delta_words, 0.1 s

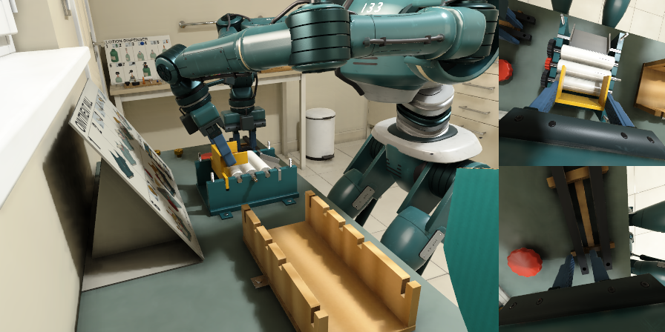R -31 360 957, 1 100 0, 96 -1 29, 30. L -71 280 750, 36 93 11, 32 -1 -95, 79. Base. Camera 384, -2 38 92, 100 6 0

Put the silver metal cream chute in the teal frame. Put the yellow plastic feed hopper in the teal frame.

L down 5 tipaway 0 close 10 B500500500
